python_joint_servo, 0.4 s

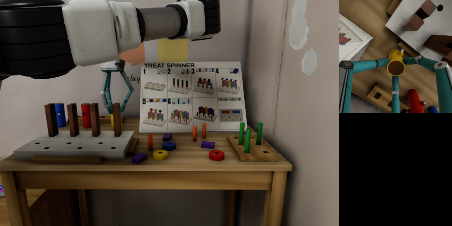R joints 110 47 -99 101 -81 90 132, 513 -159 94, 0 0 -100, -21 98 0, 32, tips 0 -22 198, 20 12 199, -19 11 199. Torso joints 283. Camera -298 -439 287, 97 9 -24, 9 -100 -1
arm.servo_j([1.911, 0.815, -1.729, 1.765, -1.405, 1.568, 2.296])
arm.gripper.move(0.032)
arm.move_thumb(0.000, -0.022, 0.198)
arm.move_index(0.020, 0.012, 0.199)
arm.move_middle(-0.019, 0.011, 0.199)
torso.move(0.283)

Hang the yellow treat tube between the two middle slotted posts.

arm.servo_j([1.933, 0.811, -1.712, 1.758, -1.383, 1.599, 2.261])
arm.gripper.move(0.017)
arm.move_thumb(0.000, -0.005, 0.193)
arm.move_index(-0.003, -0.002, 0.189)
arm.move_middle(0.004, -0.002, 0.190)
